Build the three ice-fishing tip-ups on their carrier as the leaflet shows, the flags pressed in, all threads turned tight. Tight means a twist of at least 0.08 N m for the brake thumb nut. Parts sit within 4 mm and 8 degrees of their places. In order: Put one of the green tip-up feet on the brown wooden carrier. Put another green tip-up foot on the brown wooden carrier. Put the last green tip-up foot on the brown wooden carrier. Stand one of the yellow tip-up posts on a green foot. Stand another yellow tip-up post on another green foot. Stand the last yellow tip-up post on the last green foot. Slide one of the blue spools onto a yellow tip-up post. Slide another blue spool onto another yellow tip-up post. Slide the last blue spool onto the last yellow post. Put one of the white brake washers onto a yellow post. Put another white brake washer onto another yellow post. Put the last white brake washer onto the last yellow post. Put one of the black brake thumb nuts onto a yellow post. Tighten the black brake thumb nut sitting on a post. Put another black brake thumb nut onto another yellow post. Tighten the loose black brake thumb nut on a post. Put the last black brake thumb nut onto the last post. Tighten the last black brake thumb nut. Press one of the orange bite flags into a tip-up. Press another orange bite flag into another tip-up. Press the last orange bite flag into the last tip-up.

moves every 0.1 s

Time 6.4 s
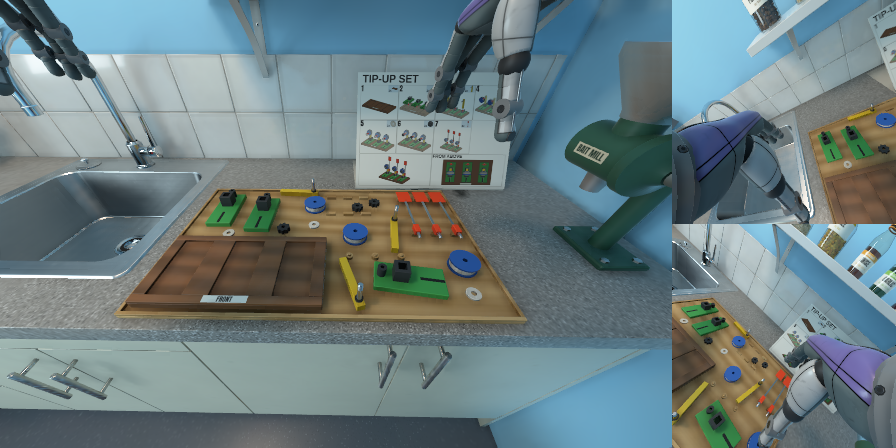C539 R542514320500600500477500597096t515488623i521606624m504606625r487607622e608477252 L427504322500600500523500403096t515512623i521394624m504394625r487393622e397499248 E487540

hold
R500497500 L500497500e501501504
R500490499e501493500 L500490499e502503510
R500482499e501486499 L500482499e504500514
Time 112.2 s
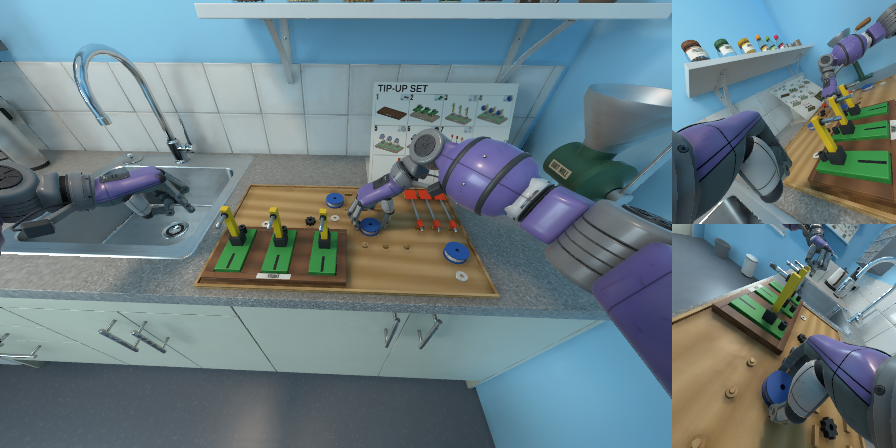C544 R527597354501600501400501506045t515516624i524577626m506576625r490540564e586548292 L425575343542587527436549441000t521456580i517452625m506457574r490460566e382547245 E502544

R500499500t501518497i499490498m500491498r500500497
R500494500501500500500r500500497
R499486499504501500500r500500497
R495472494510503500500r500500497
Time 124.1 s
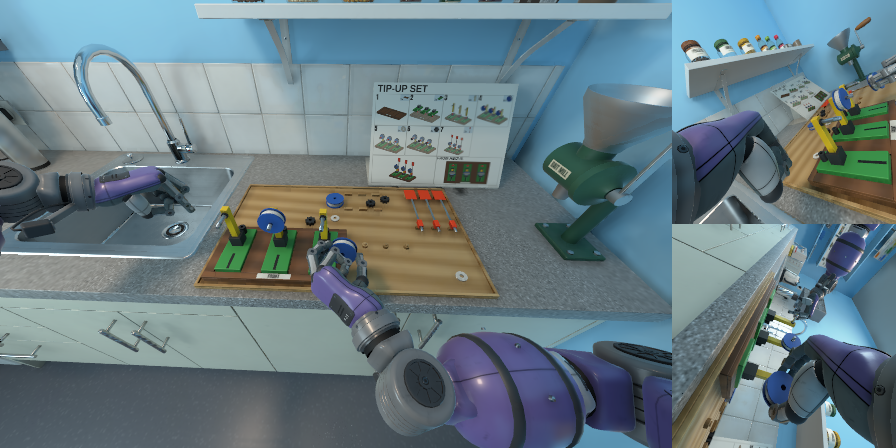C544 R506578315515512598403481517044t514516624i524576625m506575625r490542556e598579263 L425575343542587527436549441000t521456580i517452625m506457574r490460566e382547245 E502544

R475486501512489488500t502518497r499501499e491492519
R479487506509491491500
R486491509504495495500
R492494509
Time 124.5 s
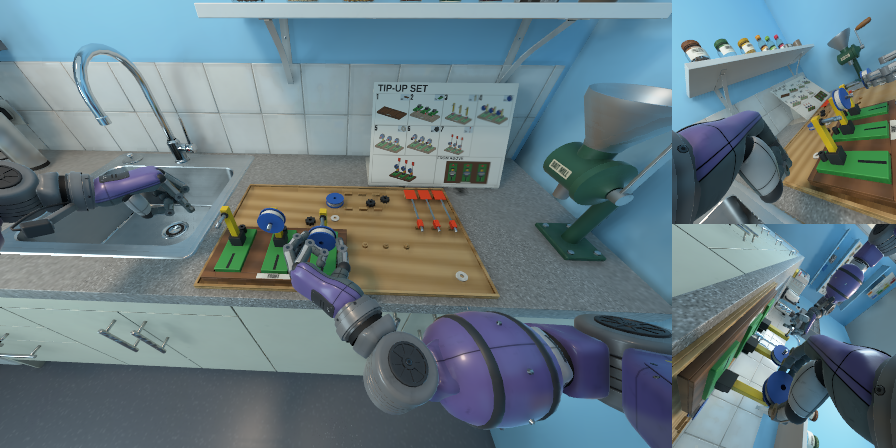C544 R498573318505500600400492505044t515516624i524576626m506575625r489543555e594575271 L425575343542587527436549441000t521456580i517452625m506457574r490460566e382547245 E502544

R497498505500500500500
R500499502
hold
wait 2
R500500501499500501500
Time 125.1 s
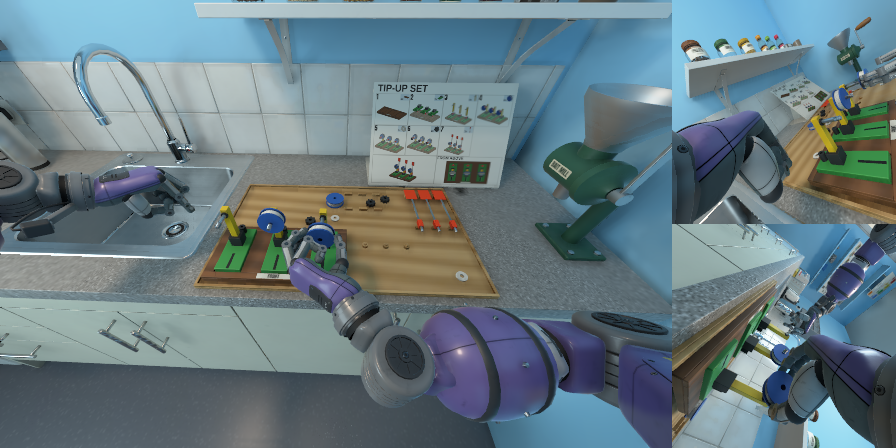C544 R497572319505500600400491505044t515516624i524576626m506575625r489543555e594575272 L425575343542587527436549441000t521456580i517452625m506457574r490460566e382547245 E502544

R500500502
R501500503499500500500
R501500504
R500500505
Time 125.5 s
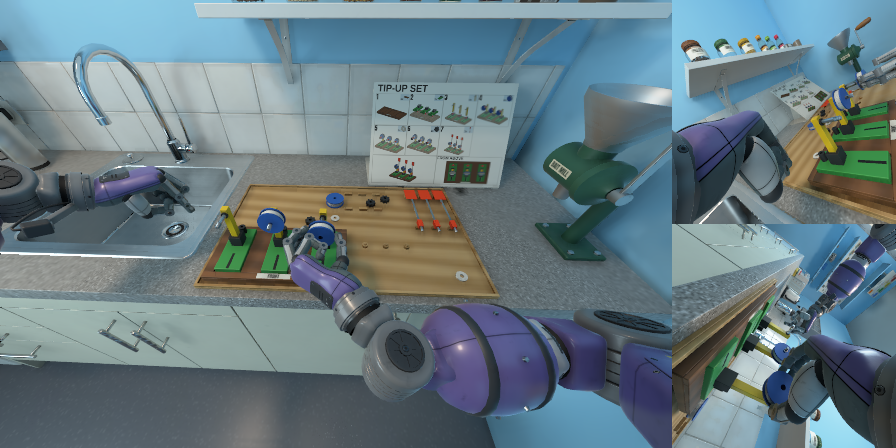C544 R498572320505501600401491505044t515516624i524576626m506575625r489543555e594574272 L425575343542587527436549441000t521456580i517452625m506457574r490460566e382547245 E502544

R500500508
R500500510
R501500512
R501500513
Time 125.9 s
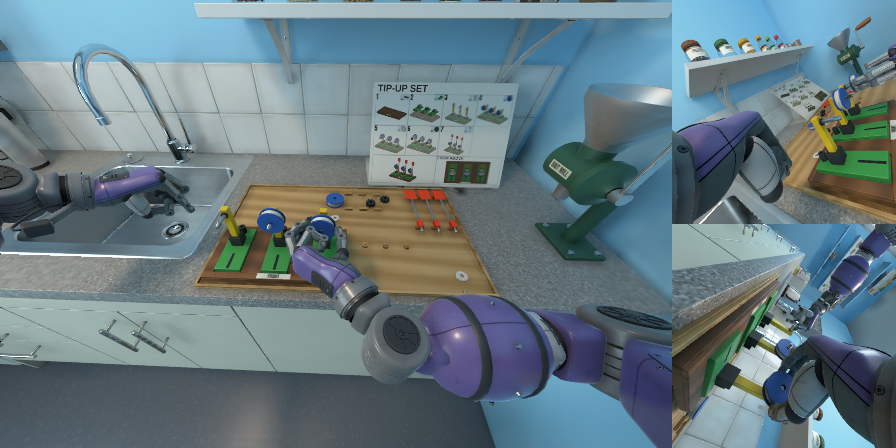C544 R498572325505501600401491505044t515516624i524576626m506575625r489543555e594573273 L425575343542587527436549441000t521456580i517452625m506457574r490460566e382547245 E502544

R501500512
R501500510
R500500506
R500500502
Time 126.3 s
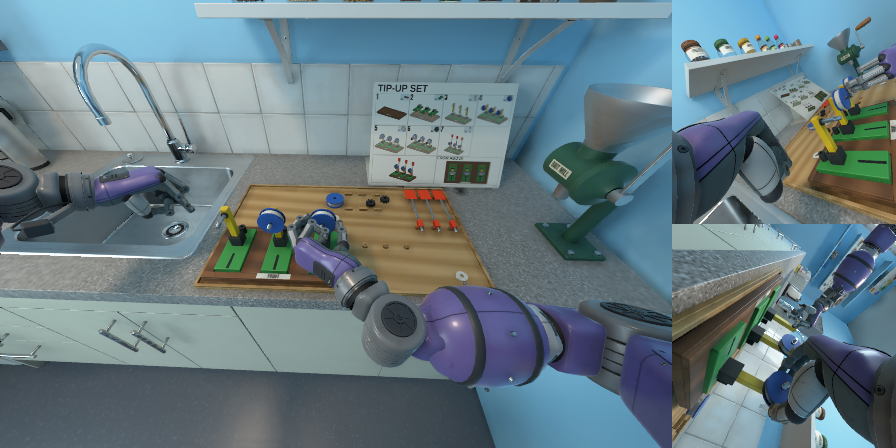C544 R498572328505501600401491505044t515516624i524576626m506575625r489543555e594572274 L425575343542587527436549441000t521456580i517452625m506457574r490460566e382547245 E502544

hold
hold
Rt501509499i500495499m500496499
R500500500500499500500t499500500i500499500m500499500
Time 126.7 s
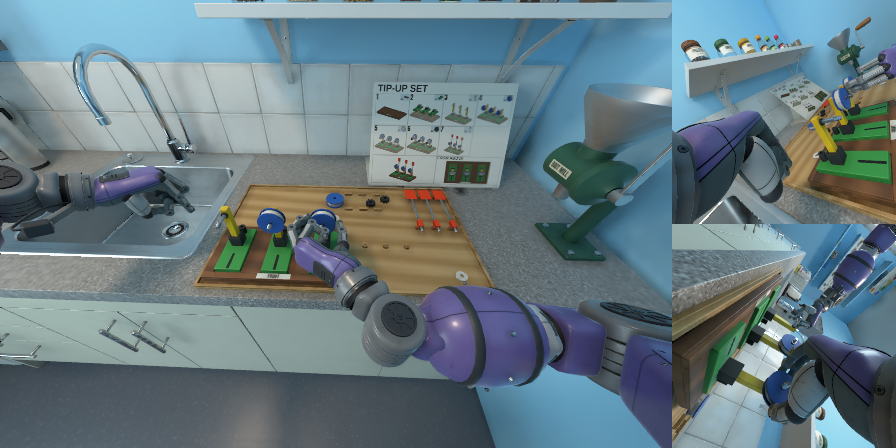C544 R498572328505501600401491505045t515516624i524576625m506576625r489543555e594572274 L425575343542587527436549441000t521456580i517452625m506457574r490460566e382547245 E502544

Rt500499500i500501500m500501500
R500500500500500500500t500499500i500502500m500502500
Rt500499500i500503500m500503500
Rt500498500i500503500m500503500
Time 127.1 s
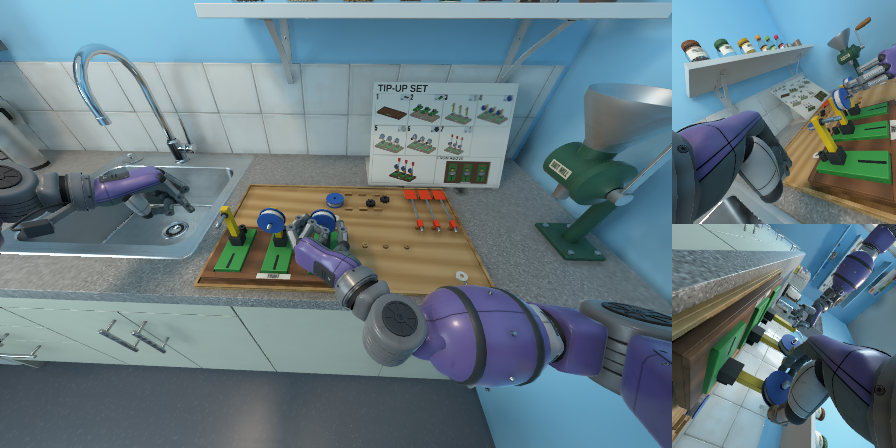C544 R498572328504501600400491505049t515514624i524578626m506578625r489543555e594572273 L425575343542587527436549441000t521456580i517452625m506457574r490460566e382547245 E502544

Rt500493500i500508500m500508500r500498504
R500500499t500494500r501497506
R499500495r501497507e499499500
R499499489499501502500t500499500r500499506e499501499
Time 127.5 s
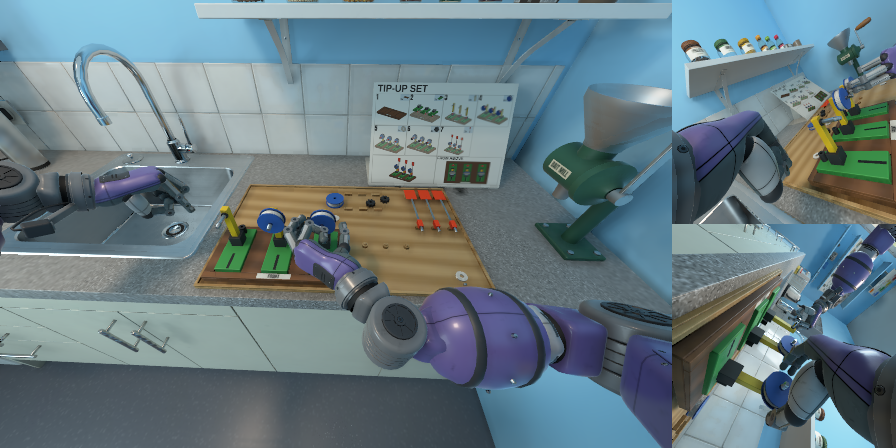C544 R498573327505502600401491505063t515508624i524586626m506586625r490540562e594572274 L425575343542587527436549441000t521456580i517452625m506457574r490460566e382547245 E502544

R500496484496502506500r500500504
R501493483492503509500r500501503
R504485492489504511500
R507479505488505513500r500500501
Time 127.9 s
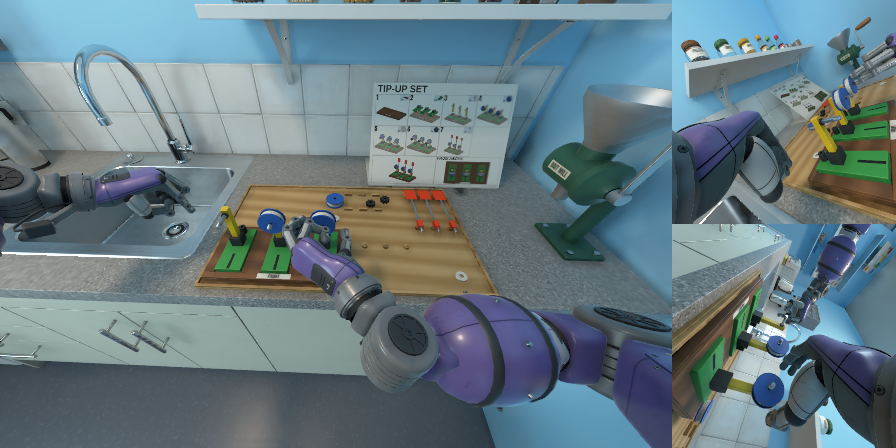C544 R499569322508515599403478511063t515507624i524586626m506586625r490541566e593574273 L425575343542587527436549441000t521456580i517452625m506457574r490460566e382547245 E502544

R509475519485506516500
R511473529482507518500
R513473534481508518500e499479518
R514476537481508517500
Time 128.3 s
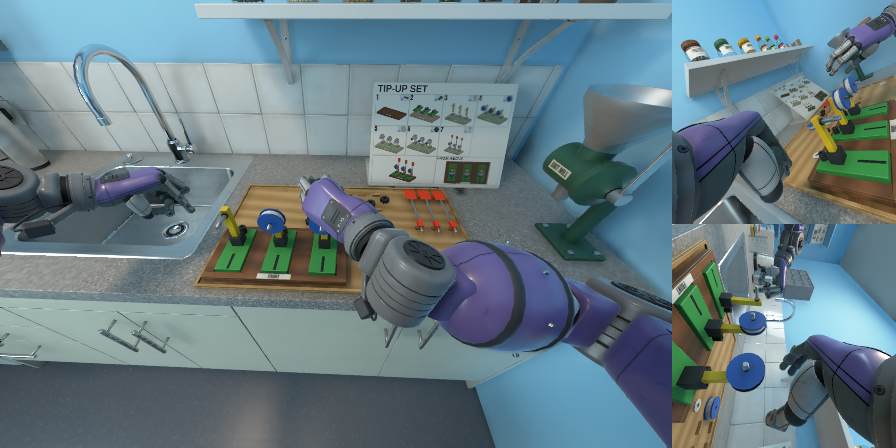C544 R504559334511542590413460530063t515507624i524586626m506586625r490540566e592568278 L425575343542587527436549441000t521456580i517452625m506457574r490460566e382547245 E502544

R516478539480508516500
R519479541479508515500
R522485542478508514500
R525493541478509514500
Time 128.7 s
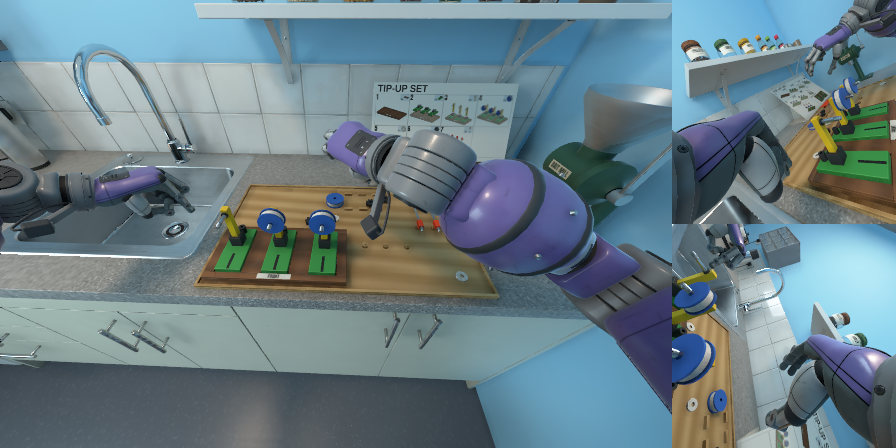C544 R513552352509571570428455554063t515507624i524586626m506586625r490540566e592559284 L425575343542587527436549441000t521456580i517452625m506457574r490460566e382547245 E502544

R528504540478510513500
R530514538478511512500e501489504
R530524536478512510500
R529531533478512509500
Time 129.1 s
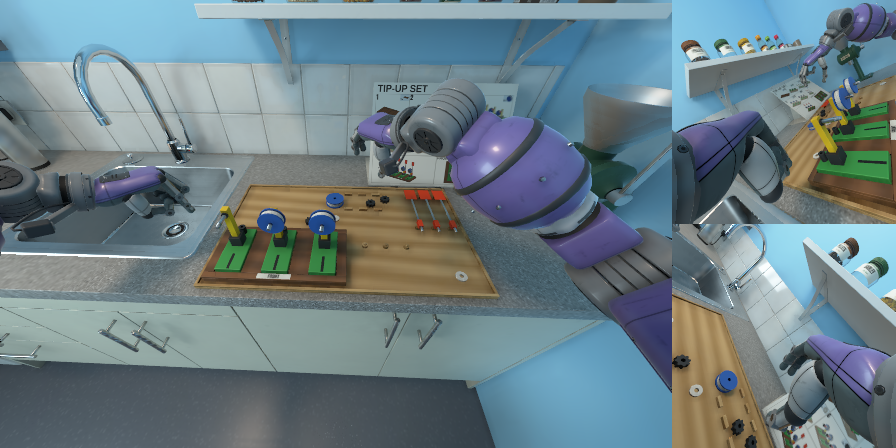C544 R525560367504591542446467578063t515507624i524586626m506586625r490540566e592554286 L425575343542587527436549441000t521456580i517452625m506457574r490460566e382547245 E502544

R527537531478514508500
R526539530479515506500
R524540528481516505500
R523540526482516504500
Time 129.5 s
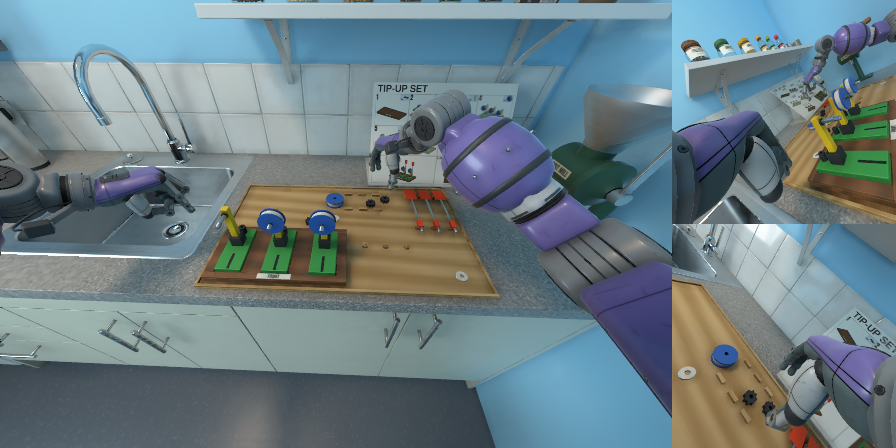C544 R536578378500599510469490594063t515507624i524586626m506586625r490540566e585554290 L425575343542587527436549441000t521456580i517452625m506457574r490460566e382547245 E502544

R516530518487513502500
R510518511493508500500
R505509505497504500500
hold
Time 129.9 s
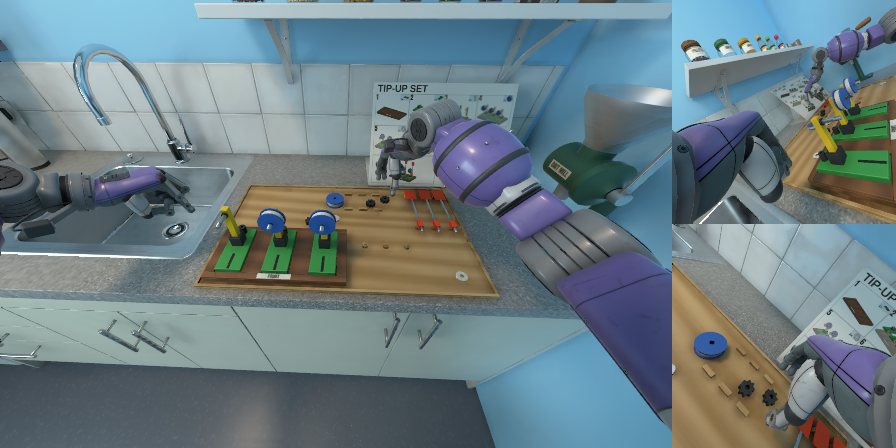C544 R540584382499600500478500598063t515507624i524586626m506586625r490540566e579553293 L425575343542587527436549441000t521456580i517452625m506457574r490460566e382547245 E502544

hold
hold
B500502500
B500506500
B500512499
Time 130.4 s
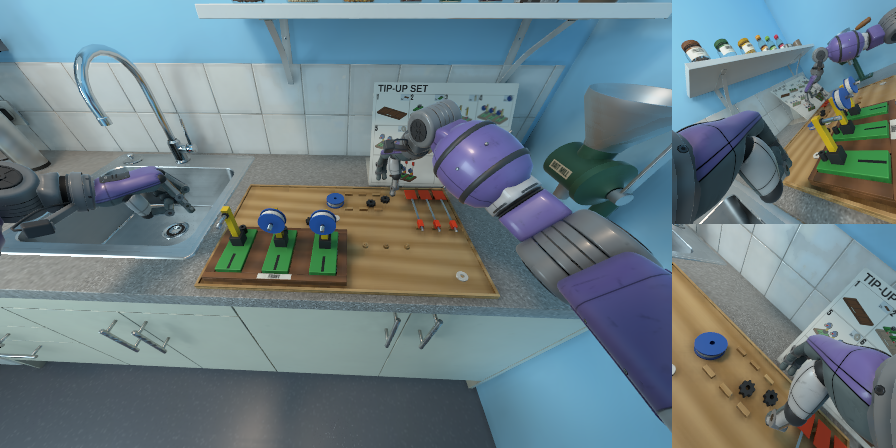C544 R540585382499600500478500598063t515507624i524586626m506586625r490540566e578553293 L425575343542587527436549441000t521456580i517452625m506457574r490460566e381547245 E502544

B499519499
B499525499
B499529499
B500532499
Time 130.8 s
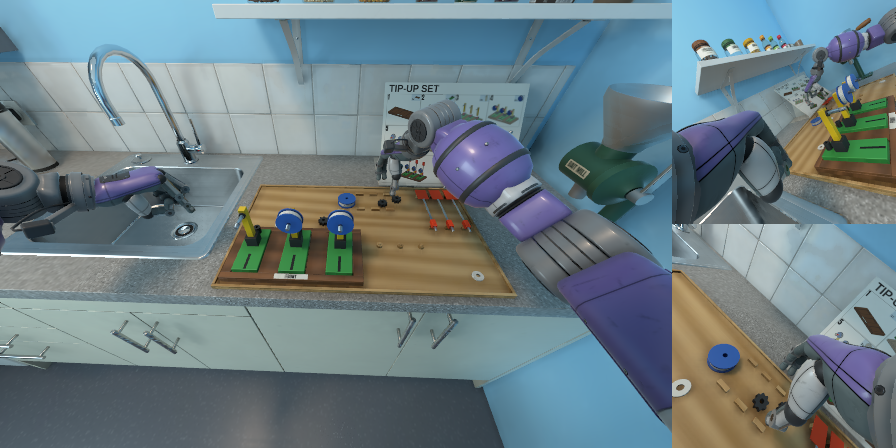C544 R540585382499600500478499598063t515507624i524586626m506586625r490540566e577553293 L425575343542587527436549441000t521456580i517452625m506457574r490460566e380547245 E502544

B499534499
B499535499
B499534498
B499532498
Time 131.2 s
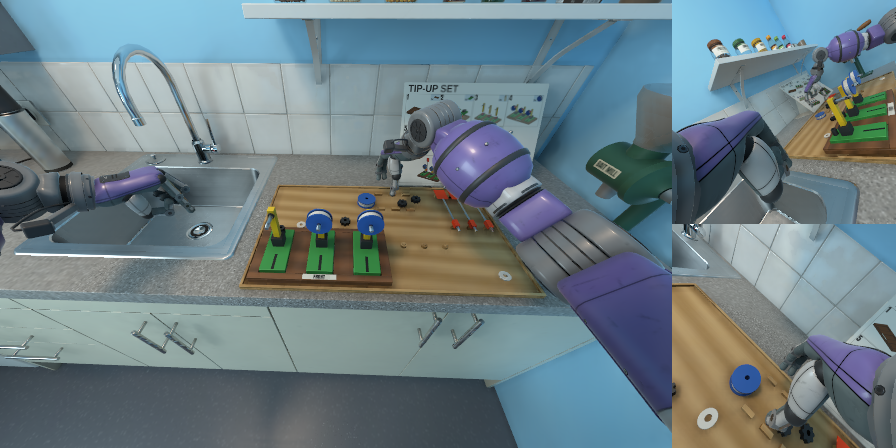C544 R540584382500600500478500598063t515507624i524586626m506586625r490540566e580553293 L425575343542587527436549441000t521456580i517452625m506457574r490460566e383547245 E502544

B499528499
B500524500
R501500500 B500519500
B500513499
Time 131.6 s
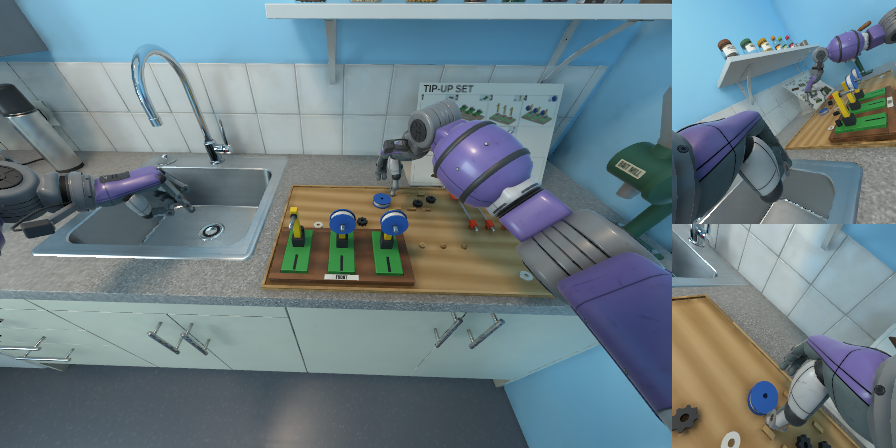C544 R540584382500600500478500598063t515507624i524586626m506586625r490540566e580553293 L426575343542587527436549441000t521456580i517452625m506457574r490460566e383547245 E502544

B500506499
hold
hold
hold
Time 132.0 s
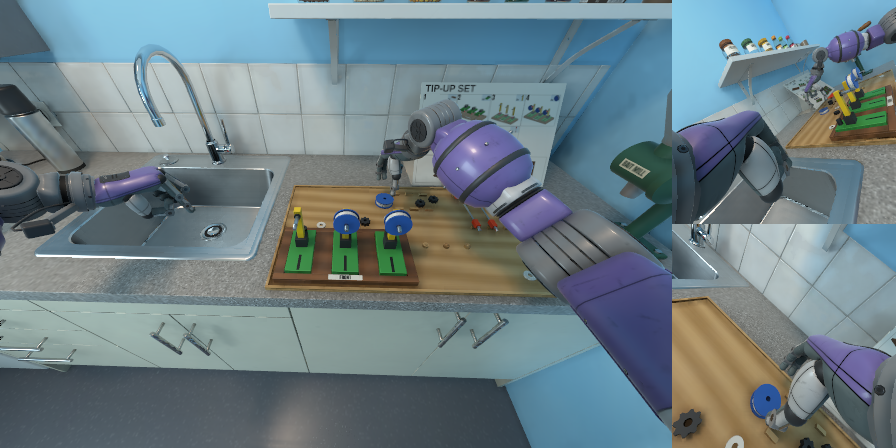C544 R540585382499600500478500598063t515507624i524586626m506586625r490540566e579553293 L425575343542587527436549441000t521456580i517452625m506457574r490460566e382547245 E502544

hold
R500509500
R500518500
R501524500
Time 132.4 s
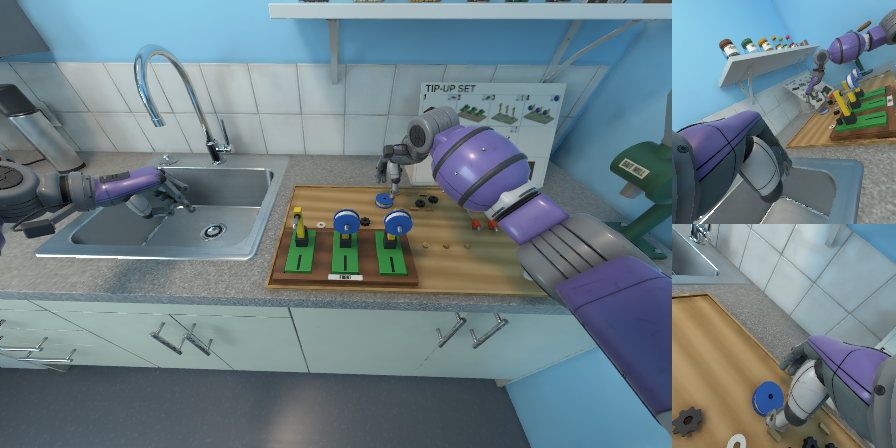C544 R540588382499600500478500598063t515507624i524586626m506586625r490540566e579555292 L425575343542587527436549441000t521456580i517452625m506457574r490460566e382547245 E502544

R500525500500500499500t500503500i500497500m500497500
R500520500t500505500i500495500m500495500
R499514500t500505500m500495500
R500507500t500505500i500495500m500495500
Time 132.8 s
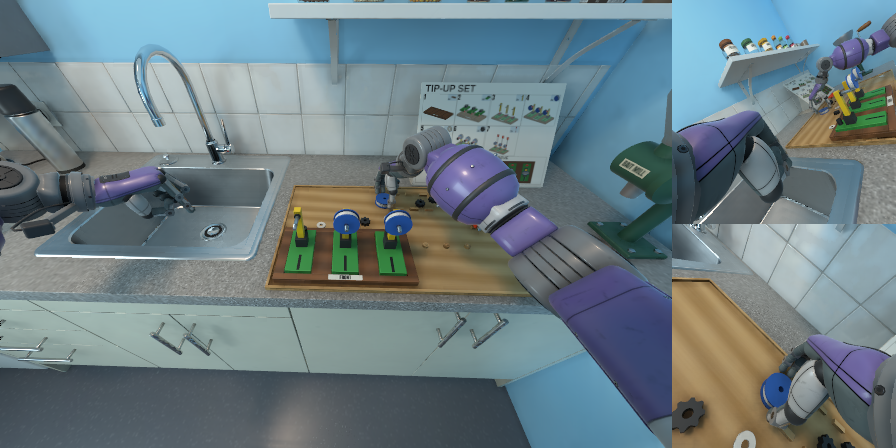C544 R540597382500600500478500598055t515512624i524582626m506581625r490540566e578558291 L425575343542587527436549441000t521456580i517452625m506457574r490460566e382547245 E502544

Rt500504500i500495500m500495500
Rt500504500i500495500m500495500
Rt500504500i500494500m500495500
Rt500499500i499498500m500499500
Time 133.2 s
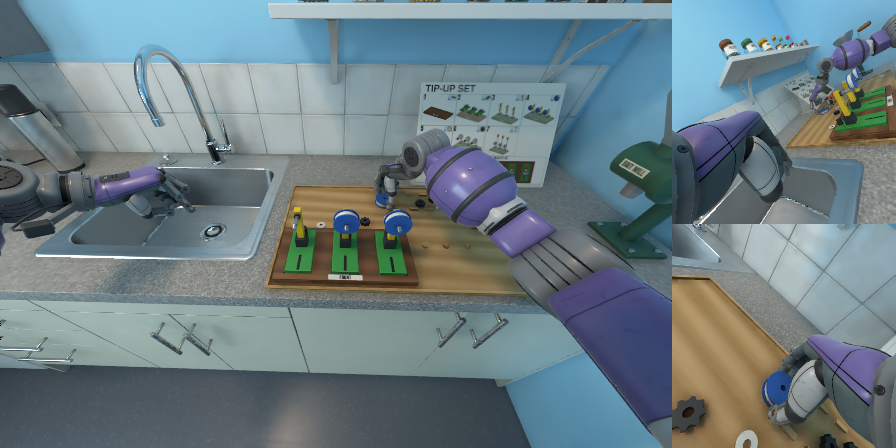C544 R540597382500600500478500598047t515514624i524576626m506576626r490540566e578559291 L425575343542587527436549441000t521456580i517452625m506457574r490460566e382547245 E502544

Rt501506499i499498499m500498499r500500499
Rt501514498i499495499m500495498r500500497
Rt501519497i499492499m500492498
R500499500r500500497
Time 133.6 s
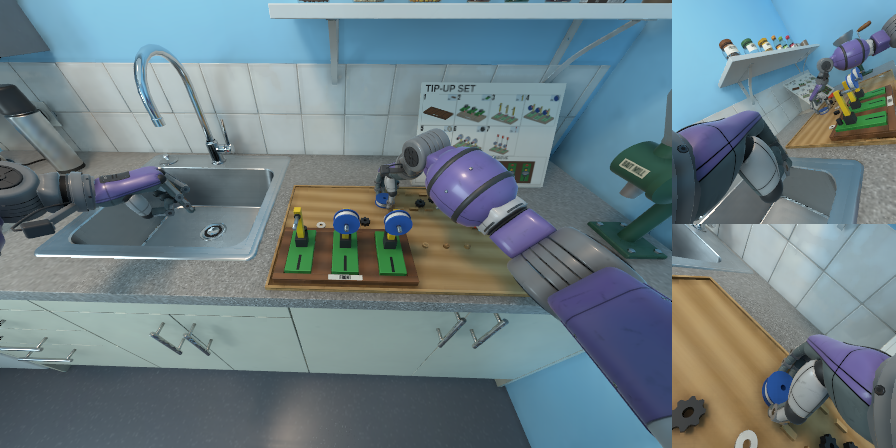C544 R540597382500600500478500598045t515516624i524576625m506576625r490540564e578559291 L425575343542587527436549441000t521456580i517452625m506457574r490460566e382547245 E502544

R500494500501499499500t501518497i499490498m500491498r500500497
R499485499503498498500
R497470495507494494500r500500497
R494458491511491491500
